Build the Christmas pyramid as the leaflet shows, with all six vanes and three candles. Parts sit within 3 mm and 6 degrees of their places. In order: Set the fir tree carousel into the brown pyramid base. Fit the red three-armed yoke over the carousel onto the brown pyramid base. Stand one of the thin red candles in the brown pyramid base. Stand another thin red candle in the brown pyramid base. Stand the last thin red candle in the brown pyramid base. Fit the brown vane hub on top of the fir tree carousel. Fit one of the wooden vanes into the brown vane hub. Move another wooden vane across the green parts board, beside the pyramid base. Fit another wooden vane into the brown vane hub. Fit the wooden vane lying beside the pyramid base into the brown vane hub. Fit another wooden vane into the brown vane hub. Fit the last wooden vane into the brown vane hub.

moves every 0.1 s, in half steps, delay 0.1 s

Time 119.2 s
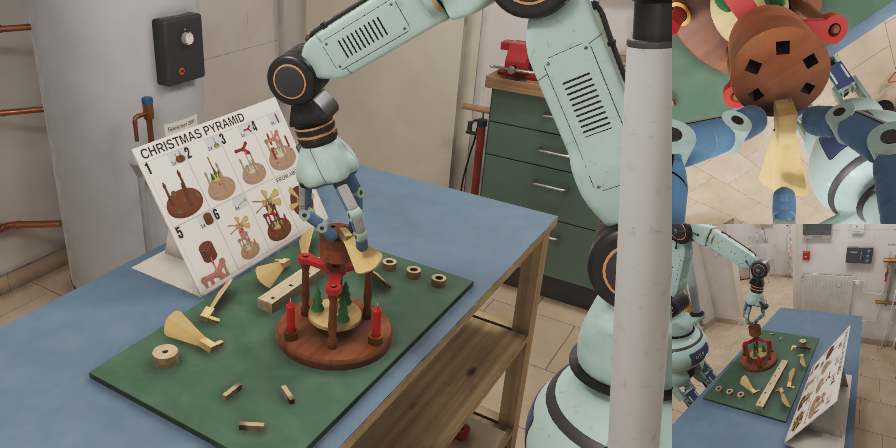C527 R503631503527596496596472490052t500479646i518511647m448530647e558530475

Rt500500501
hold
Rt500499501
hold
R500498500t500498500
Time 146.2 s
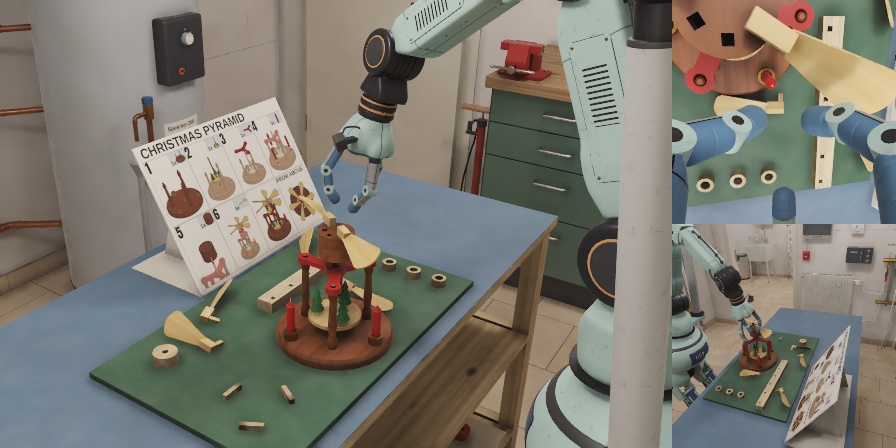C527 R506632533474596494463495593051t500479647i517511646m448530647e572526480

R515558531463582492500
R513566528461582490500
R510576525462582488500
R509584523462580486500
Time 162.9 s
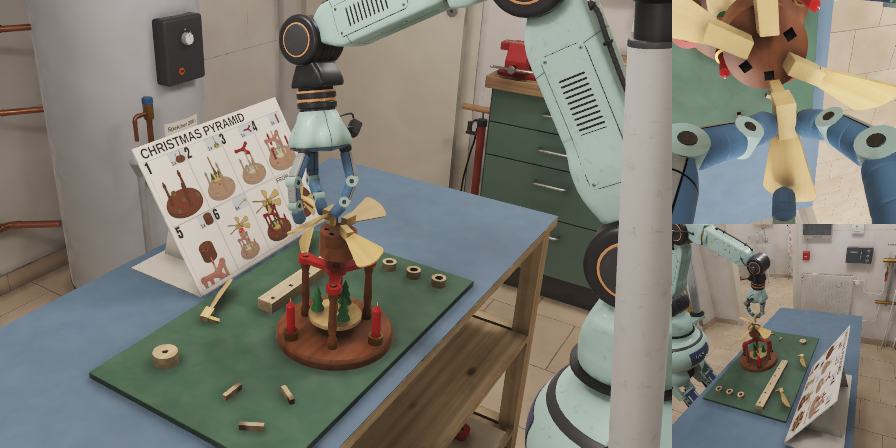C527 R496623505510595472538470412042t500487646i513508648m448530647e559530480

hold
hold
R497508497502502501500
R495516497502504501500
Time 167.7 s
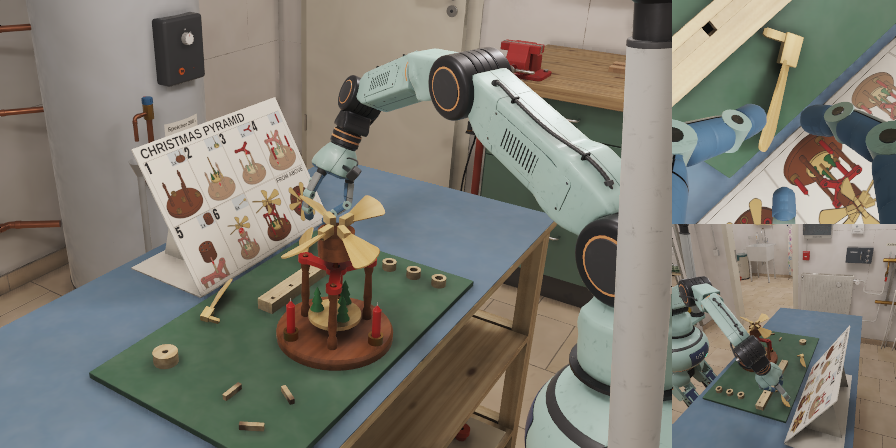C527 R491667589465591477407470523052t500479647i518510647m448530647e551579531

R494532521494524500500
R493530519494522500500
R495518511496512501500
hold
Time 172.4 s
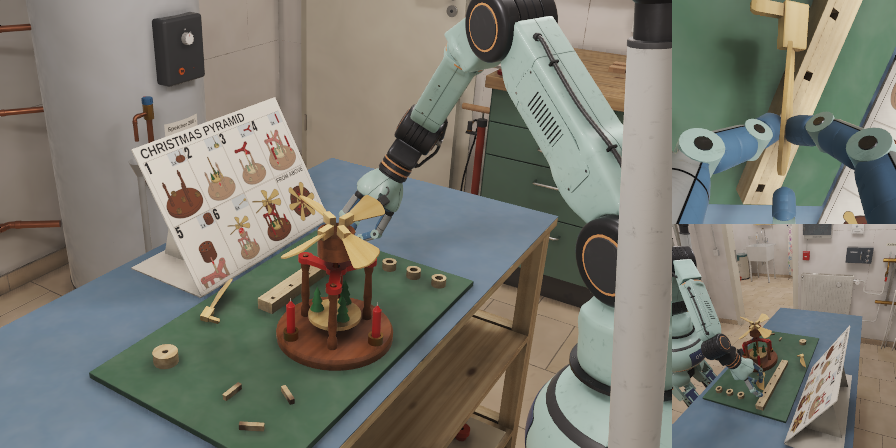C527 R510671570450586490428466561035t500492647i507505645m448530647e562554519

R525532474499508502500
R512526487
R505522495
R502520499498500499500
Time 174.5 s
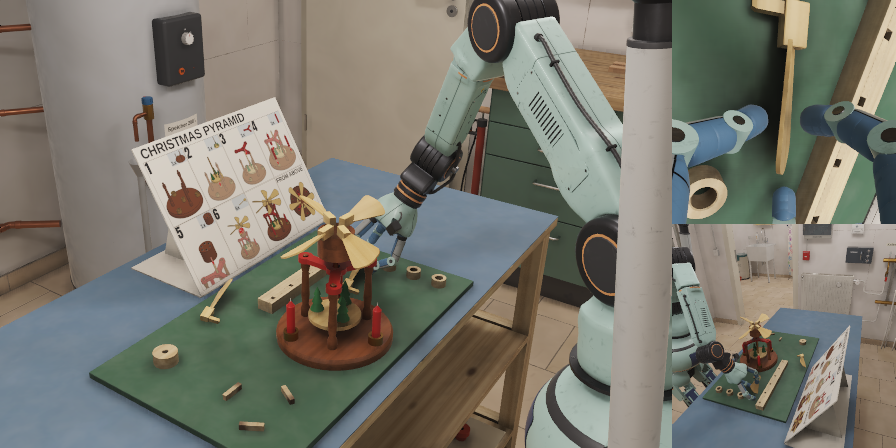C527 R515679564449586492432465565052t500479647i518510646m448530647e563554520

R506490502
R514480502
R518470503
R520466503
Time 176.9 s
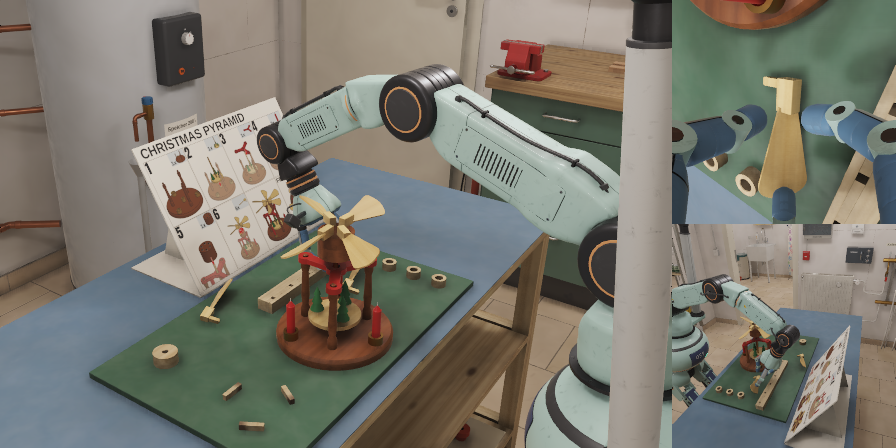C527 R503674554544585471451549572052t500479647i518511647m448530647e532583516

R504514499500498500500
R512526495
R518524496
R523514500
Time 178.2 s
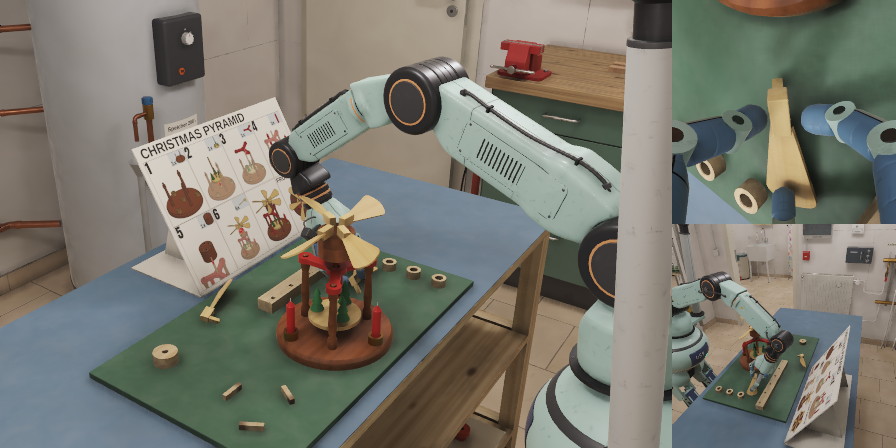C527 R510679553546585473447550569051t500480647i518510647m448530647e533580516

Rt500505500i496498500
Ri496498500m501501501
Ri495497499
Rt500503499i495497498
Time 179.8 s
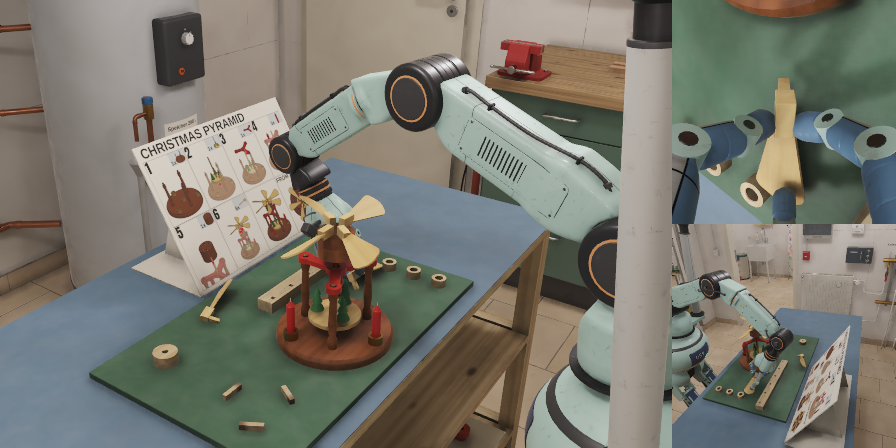C527 R509676553545585473447550569043t500485647i511508646m448530647e534578516

R500480500t500503499
Rt500505498
hold
hold
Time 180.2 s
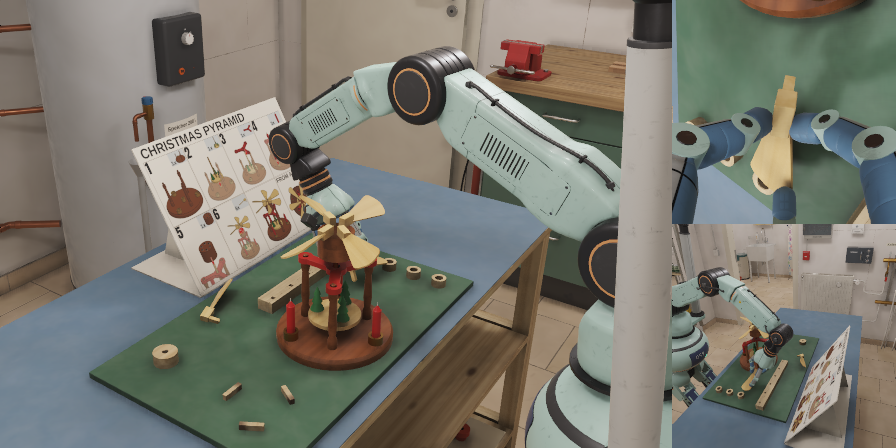C527 R510672553545585473447550569042t500484648i510507646m448530647e535576515

R488484515506510500500
R476462529513520499500
R472434528519528499500
R475408516523534498500
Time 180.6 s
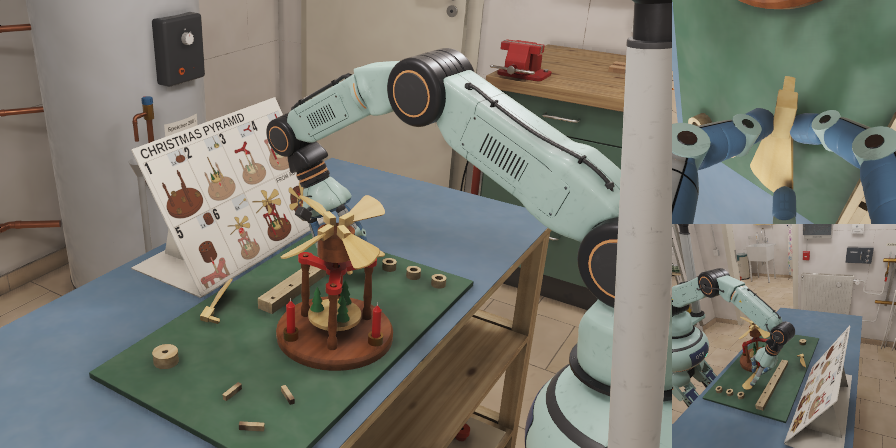C527 R507669556544586474453547575042t500485647i509507646m448530647e535577516

R485394496525536500500
R496390476523536500500
R504394460521534499500
R509400449519534499500
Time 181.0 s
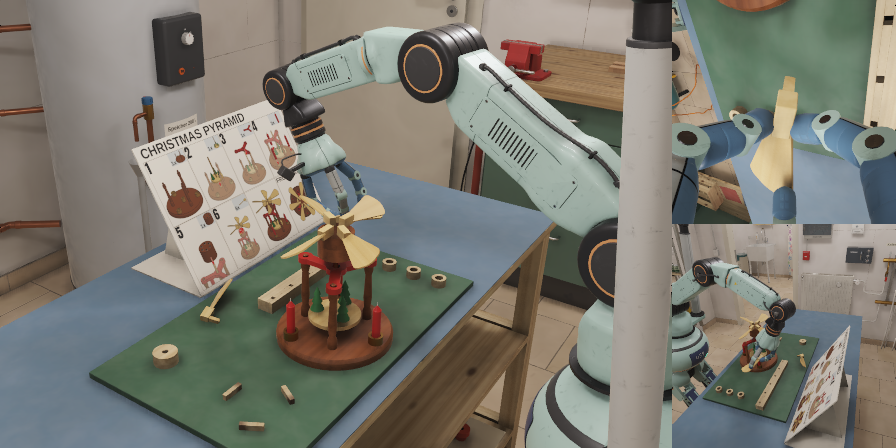C527 R503647556538590479475532591042t500485647i509507646m448530647e538564511

R513406435518536501500
R517418426518538501500
R520428414520540501500
R521444404520540501500
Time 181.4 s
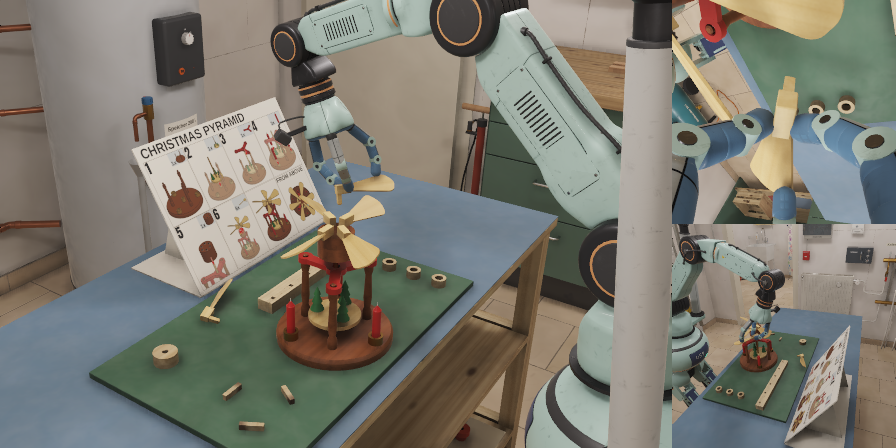C527 R505627543533593483501518598042t500485647i509507646m448530647e548545497

R518468397518542503500
R516492399518542503500
R512508414514536502500
R509516434510526503500
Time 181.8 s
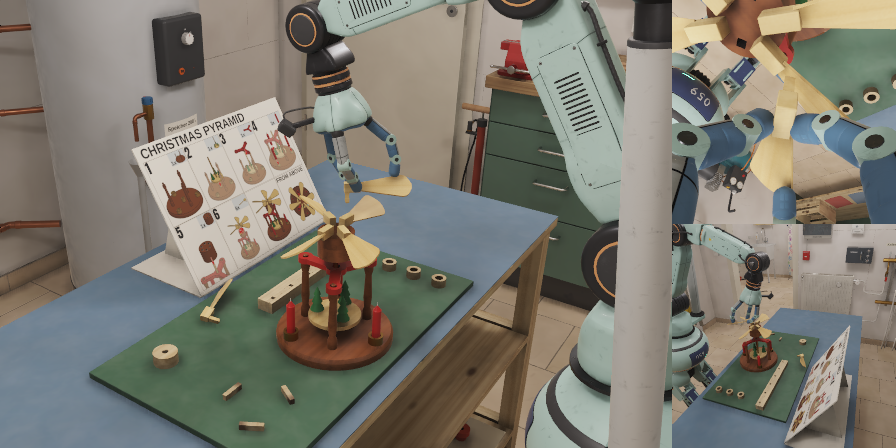C527 R509619521527596489531503595042t500485647i509507646m448530647e560530481

R504522460505516503500
R503524480502508501500
R502514494500504500500
hold
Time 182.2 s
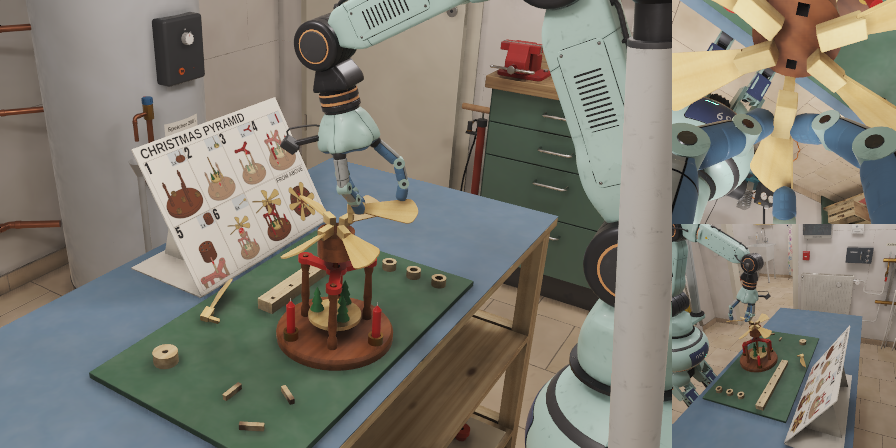C527 R510623511524597491544498590042t500485647i509507646m448530647e564527476

R500500500
hold
R498502499
R496508501
R493514502
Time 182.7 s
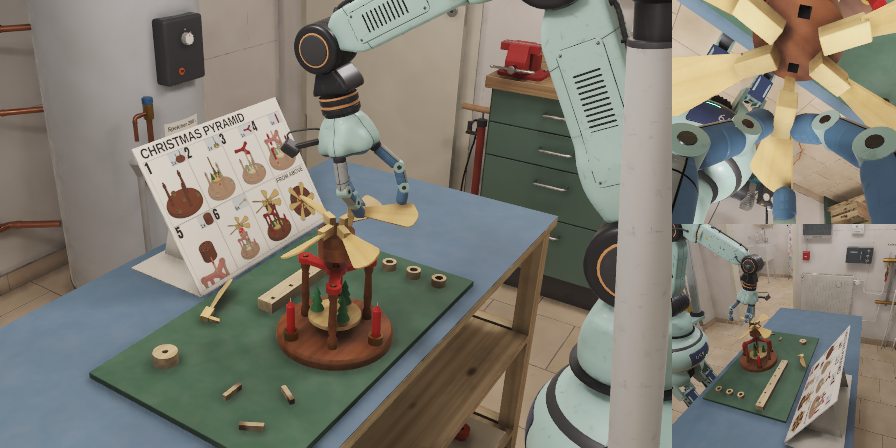C527 R510624511524597490544498590042t500485647i509507646m448530647e564527476

R496518501
R498518499
R500518500
R500516500
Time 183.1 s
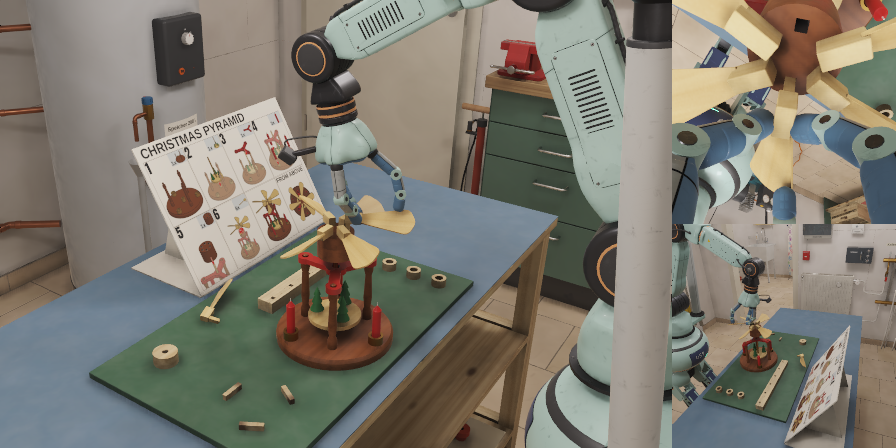C527 R509628511524597490544498590042t500485647i509507646m448530647e562528477

hold
R500502500
hold
hold
Rt500496499i503502500
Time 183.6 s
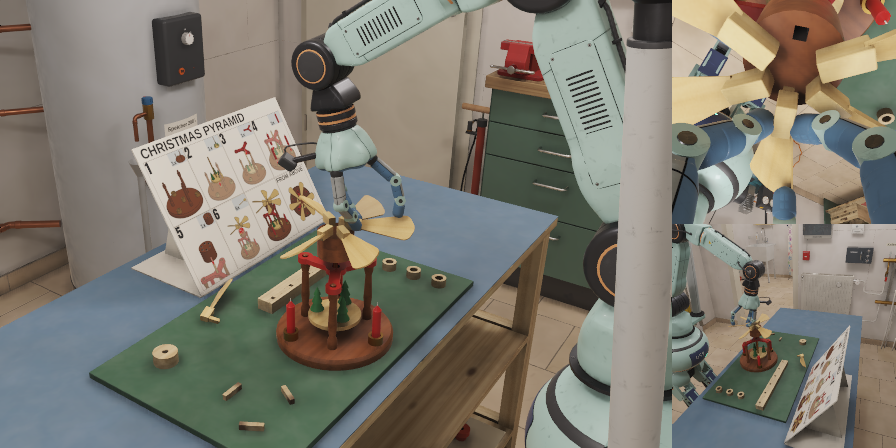C527 R509630511524597490544498590042t500485647i509507646m448530647e562529478

hold
Ri503502500
Rt500495500i503501500
Ri503501500
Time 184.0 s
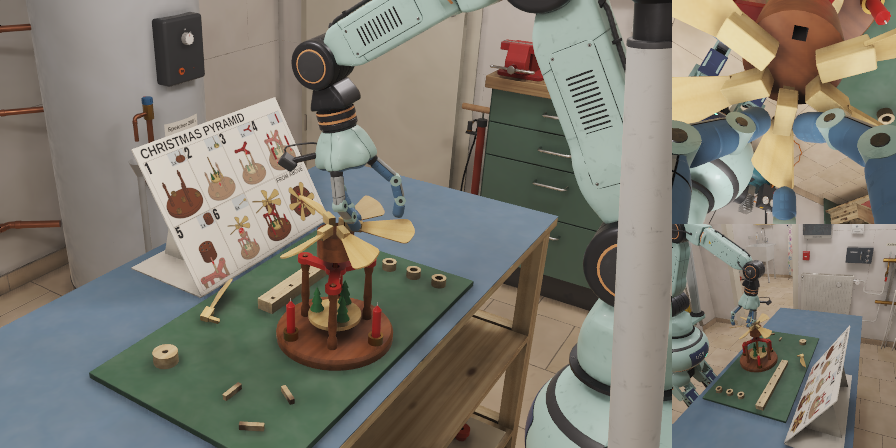C527 R509630511524597490544498590046t500481646i512509646m448530647e562529478

Rt500497501
hold
Ri502500501
Ri502500501
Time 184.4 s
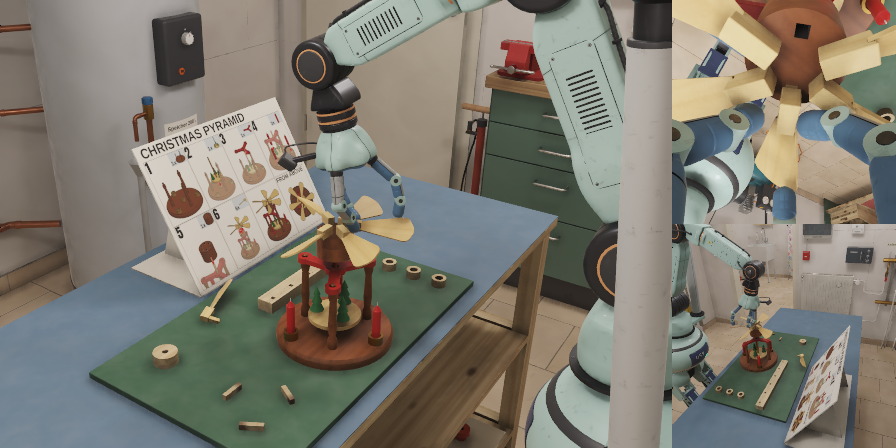C527 R509630511524597490544498590051t500477647i514510646m448530647e562529478

hold
hold
Ri500500501
Ri500499500
Ri499499500
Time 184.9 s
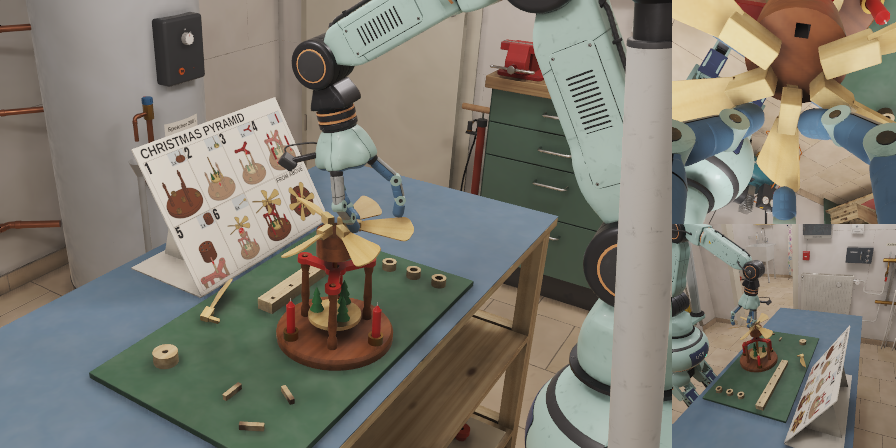C527 R509630511524597490544498590051t500477647i515510646m448530647e562529478

Ri499499499
Ri499499499
Ri500500499
hold
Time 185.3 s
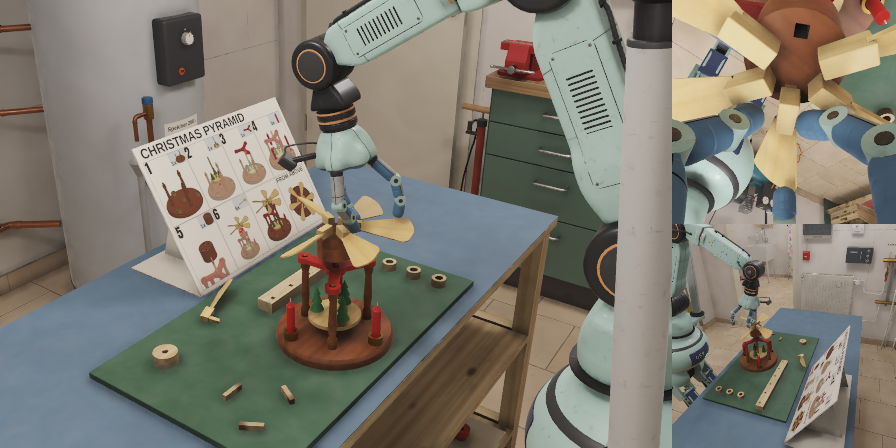C527 R509630511524597490544498590050t500477647i513509646m448530647e562529478

hold
Ri501501501
hold
hold
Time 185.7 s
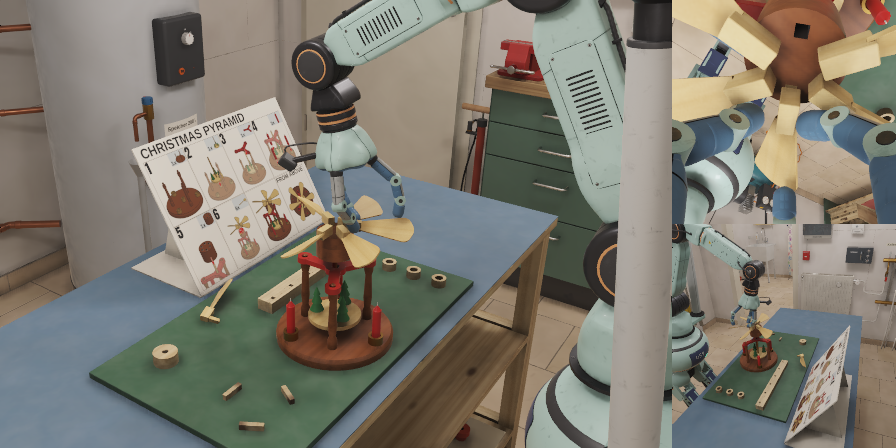C527 R509630511524597490544498590051t500477647i514510646m448530647e562529478

hold
Ri500499500
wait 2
Ri501499500
hold
Ri501500500
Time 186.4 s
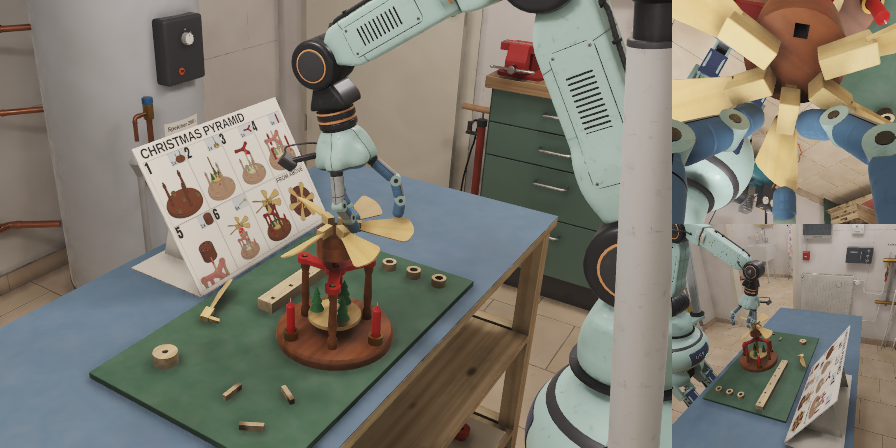C527 R509630511524597490544498590050t500477647i514509646m448530647e562529478

R500488500i501501500
R498476499
R493476494495500495500t500501499
R487488488491500485500i500499501
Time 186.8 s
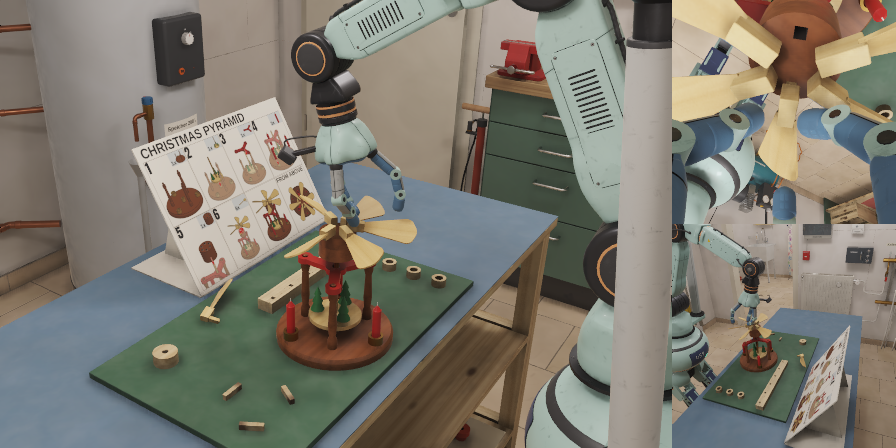C527 R509626511524597490544498590051t500477647i515510646m448530647e563528477

R484498490489500485500t500501500
R487504493492500490500t500501500
R493508496
R497510497
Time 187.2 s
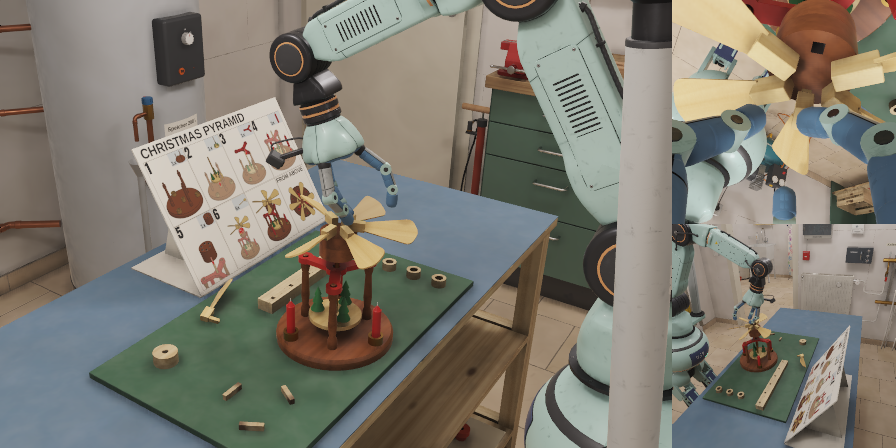C527 R507626509533593484544500590050t500479647i515509647m448530647e557531479

hold
hold
R500494500
R500488500
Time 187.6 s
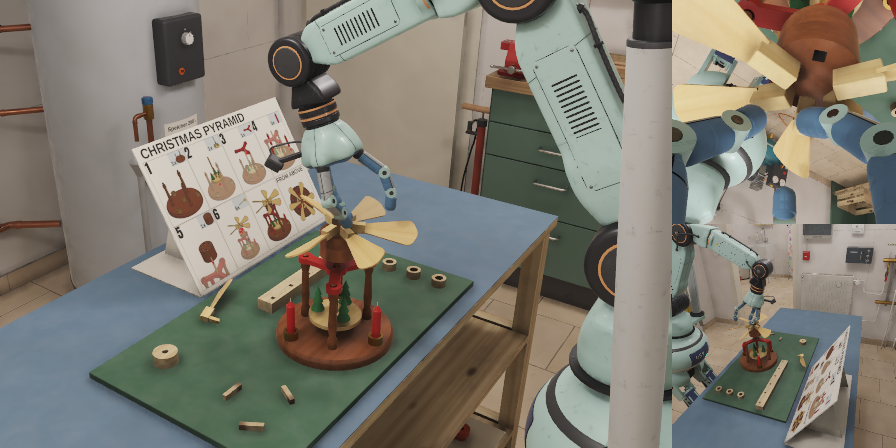C527 R506627509533593484544500590050t500479647i515509647m448530647e556532480

R500488500
hold
hold
hold
R500488500
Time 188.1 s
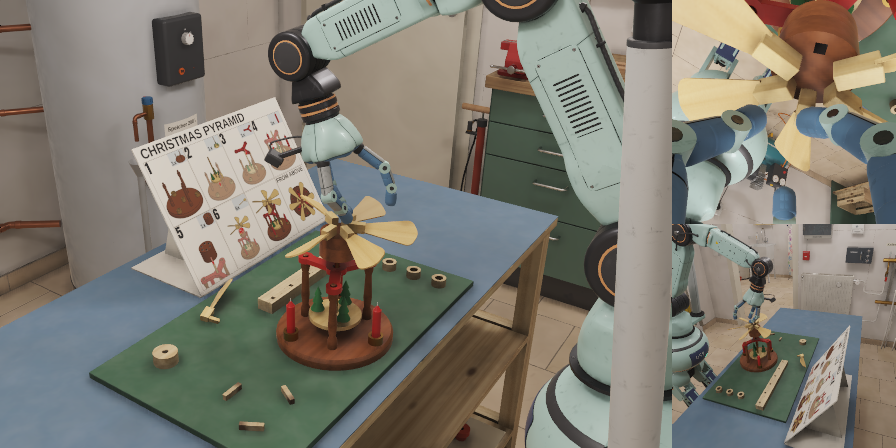C527 R506625509533593484544500590050t500479647i515509647m448530647e556532479

R498474501
R486468505499508502500
R466472510499520504500
R436494523500540508500
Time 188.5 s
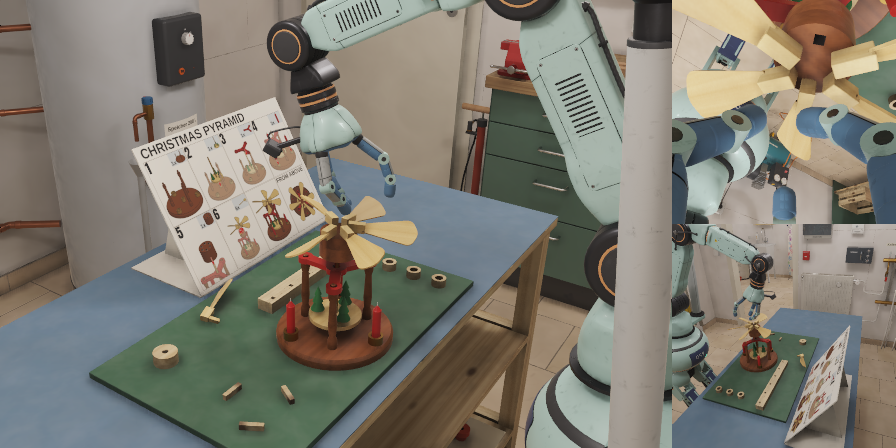C527 R505620509532593483546500589050t500479647i515509647m448530647e557531479

R412520535499556512500
R408542542495566513500
R413558548492570514500
R423570550488570513500
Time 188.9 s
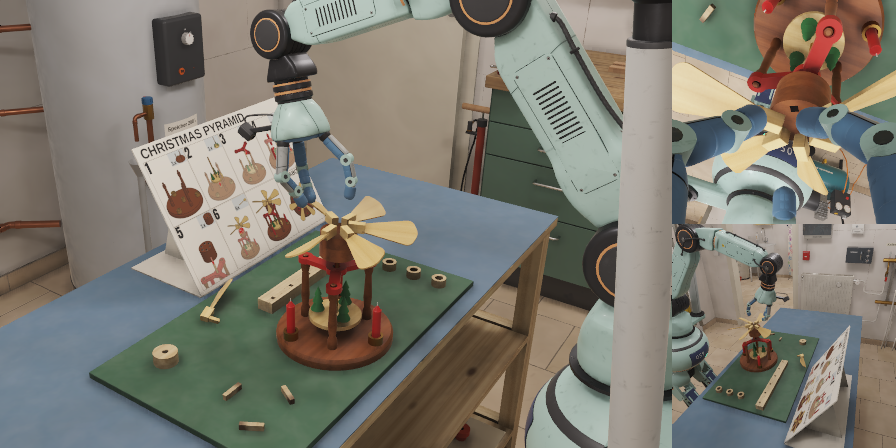C527 R488623515516595472576506565050t500479647i515509647m448530647e548539487

R429578550485568511500
R435586549481568508500
R442590547480566507500
R447596544478564507500
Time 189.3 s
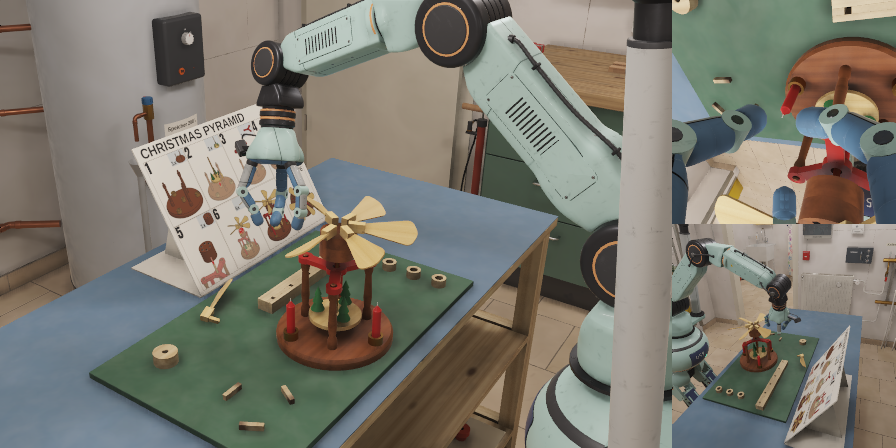C527 R472640526493591460597516518050t500479647i515509647m448530647e541552499

R452596543474560504500
R460584535477548502500
R469568525481536501500
R478550519485528502500
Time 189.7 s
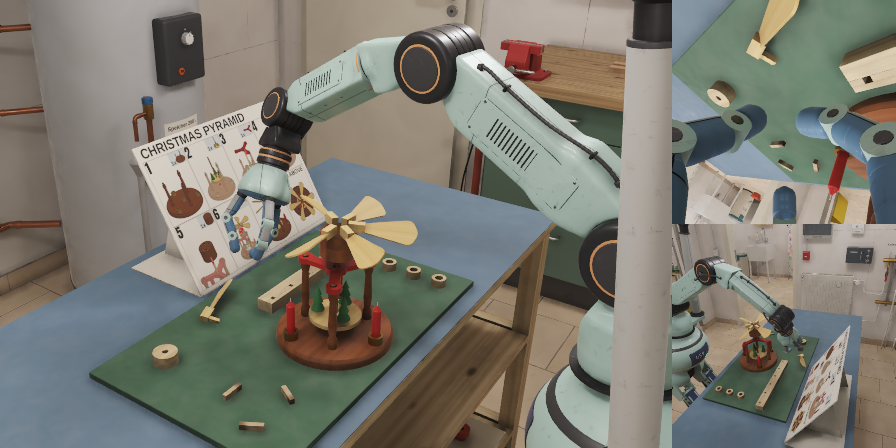C527 R461659534472583452595516474050t500479647i515509647m448530647e536568510

R484540514487522501500
R484536512489518501500
R485536511489518501500
R487532511490518499500
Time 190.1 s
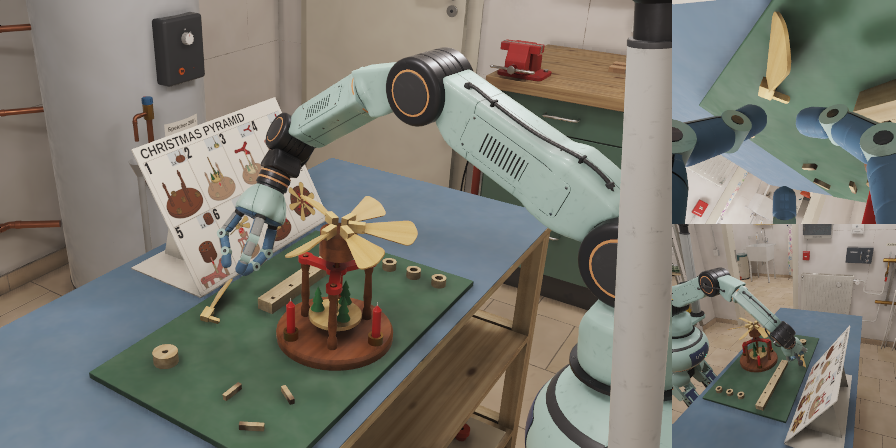C527 R457668538463578449589513456050t500479647i515509647m448530647e534577515

R489530510490516499500
R492518506
hold
hold
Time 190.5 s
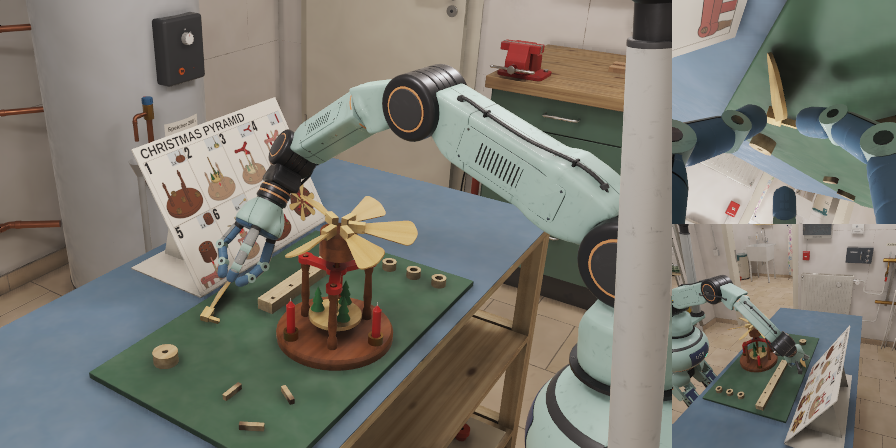C527 R454674540458574448584509446050t500479647i515509647m448530647e533583518

hold
Rt500502500i502501500
hold
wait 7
R492510492500502500500
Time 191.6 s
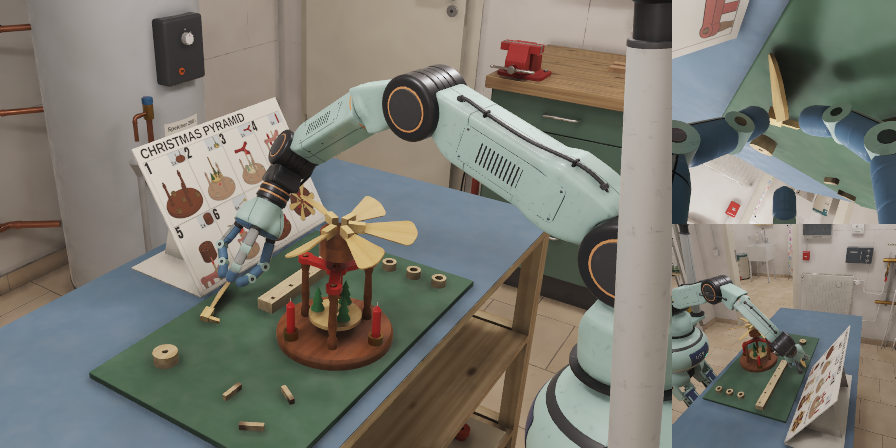C527 R454674540458575448584510446050t500481647i517510647m448530647e533583518

R485518486500504500500
R486522484
R491518487
R494510492
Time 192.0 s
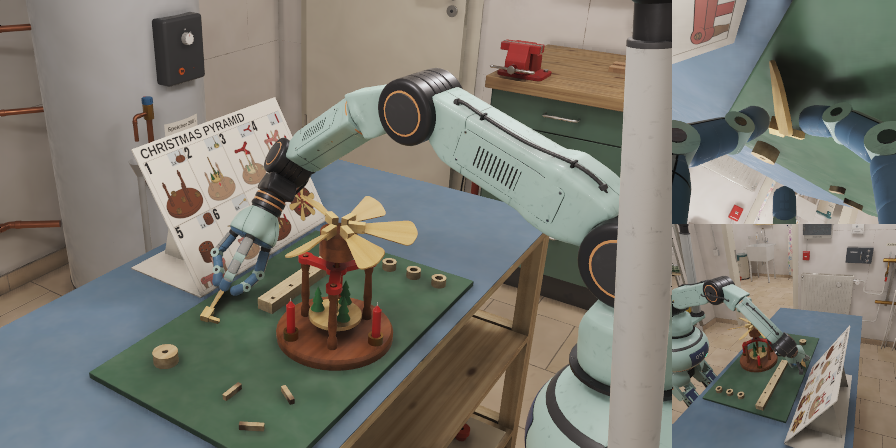C527 R451678537457575449583510445050t500481647i517510647m448530647e532584517

hold
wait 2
Rt500504501i496498500
hold
Rt500504501i496498500
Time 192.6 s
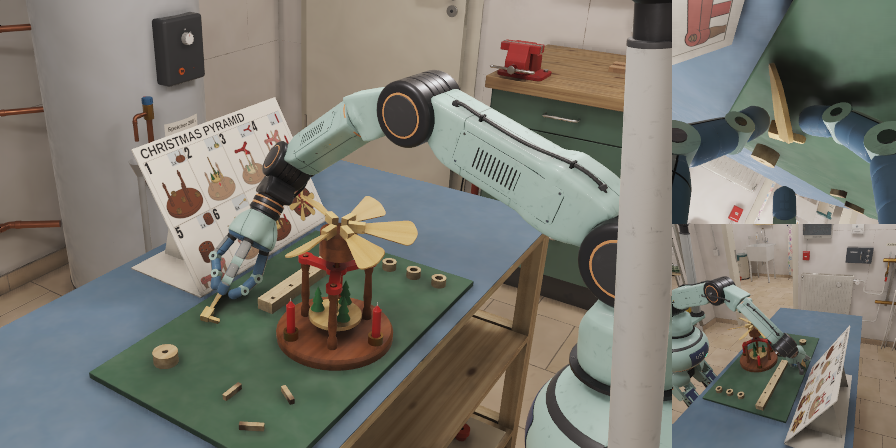C527 R451678536457575449583510445049t500482647i516510647m448530647e531585516

Rt500505500i495497499
Rt500506499i495497498
Rt500506499i495497498
Ri495497498
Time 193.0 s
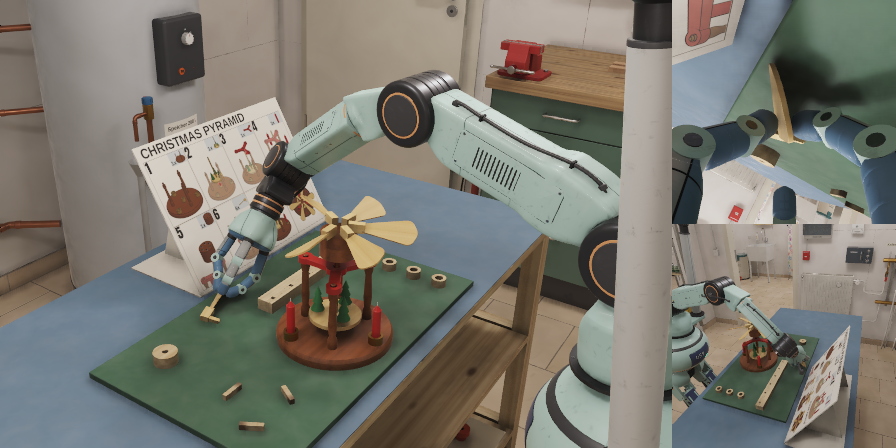C527 R451678536457575449583510445040t500488647i511506646m448530647e531585516

Rt500503499i495497498
Rt500504499
Rt500505498i496496498
Rt500506498i496495498
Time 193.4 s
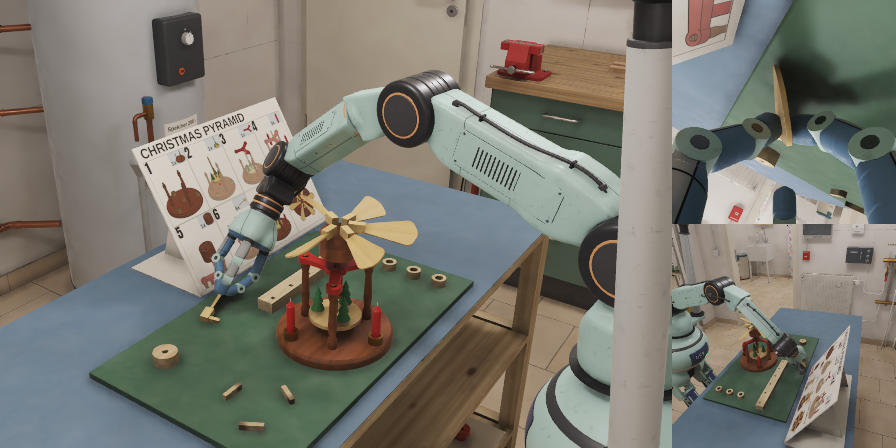C527 R451678536457575449583510445036t500491647i508505645m448530647e531585516

Rt500505497i496494497
Ri495493496
R500496500i496492496
R500492500
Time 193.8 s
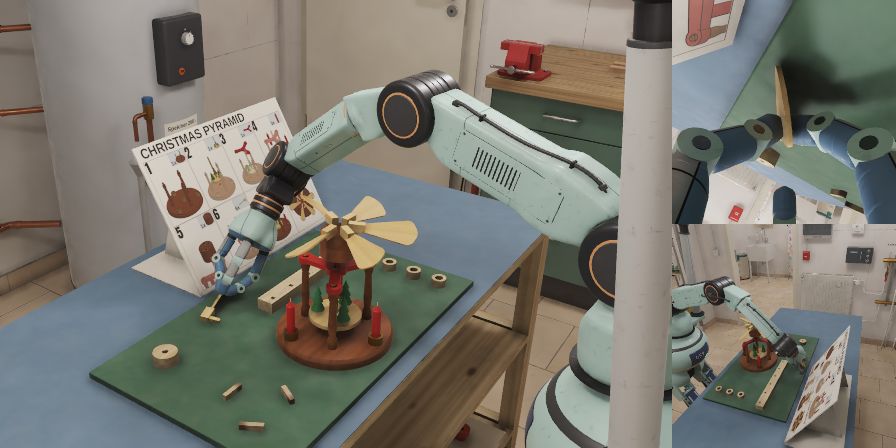C527 R451678536457575449583510445035t500492647i507505645m448530647e531585516

R500486500
R500482500
R500474500
R502470501
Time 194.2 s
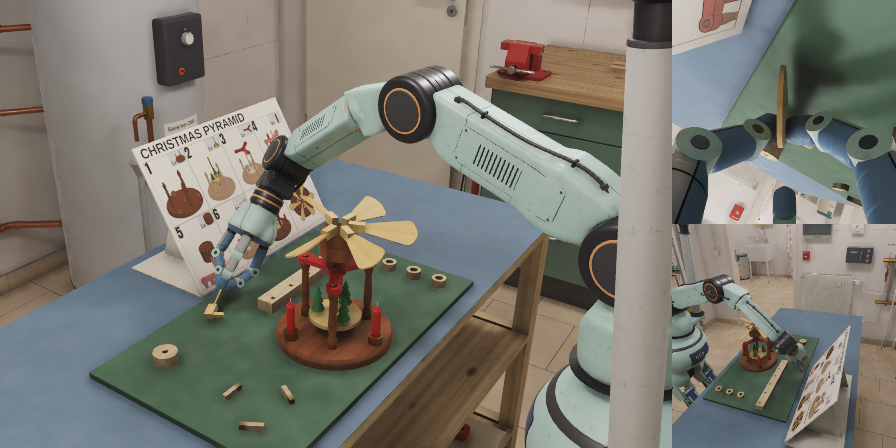C527 R451675536457575449583510444035t500491647i507504645m448530647e531583516

R502480501
R500494500
hold
hold
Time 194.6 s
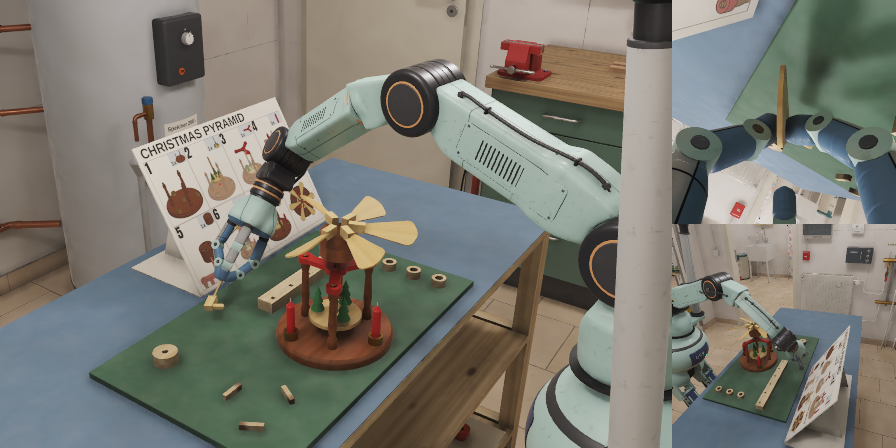C527 R451671537457575449583510445035t500491647i507504645m448530647e532581515

R506492477502482499500
R510486453502464499500
R512486437502452499500
R515492427503448497500
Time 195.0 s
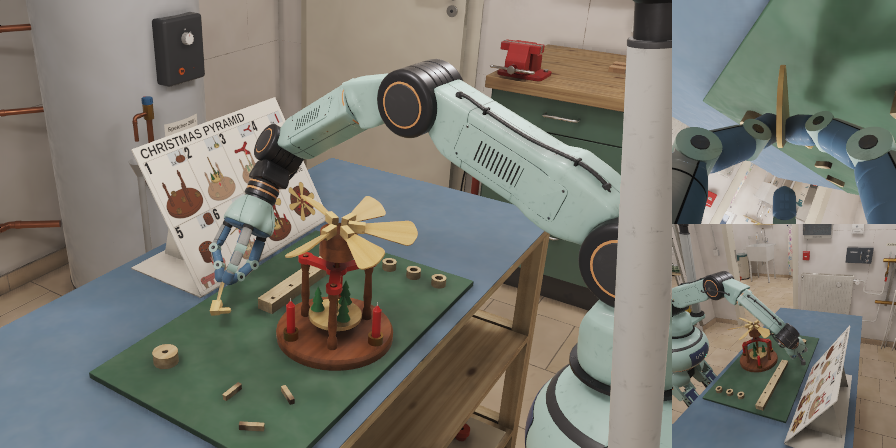C527 R453670530467575443591510460035t500491647i507504645m448530647e531580514

R516502422501446498500
R516512424496446499500
R514522429494450498500
R512526439492454500500
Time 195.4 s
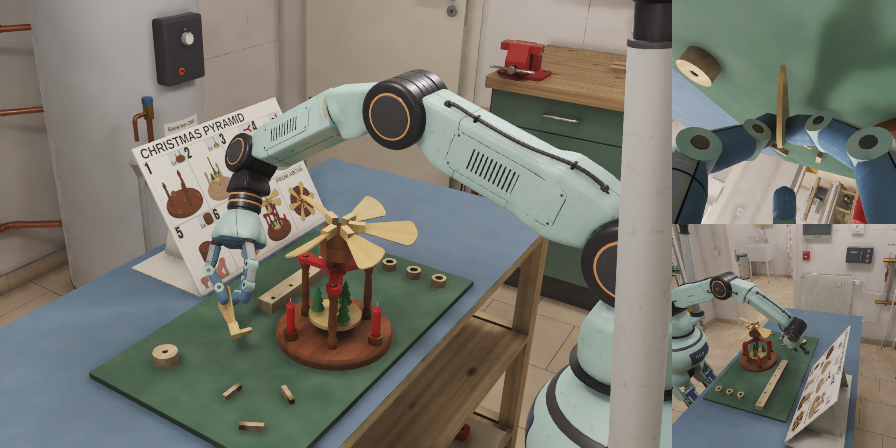C527 R457671513493575435600509499035t500491647i507504645m448530647e525583508

R509526457494468500500
R504524478498484499500
R502520492498492499500
R501520496
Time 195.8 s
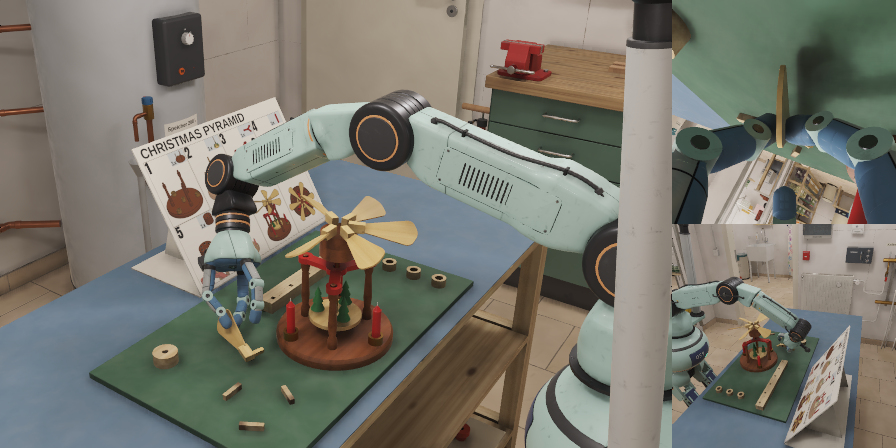C527 R459676505506573432598509519035t500491647i507504645m448530647e520590505

R500512500
hold
hold
hold
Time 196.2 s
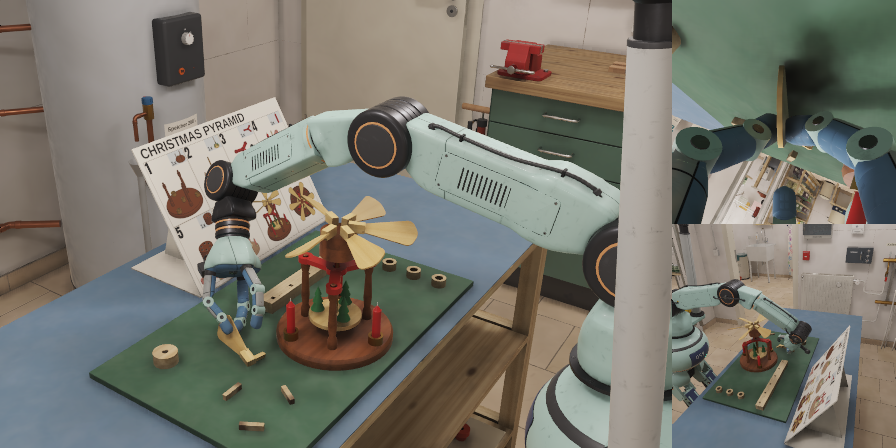C527 R459678504507573432597510520035t500491647i507504645m448530647e520592505

Rt500496500i503502500
hold
hold
Rt500496499i503501500
Rt500496499i503502500
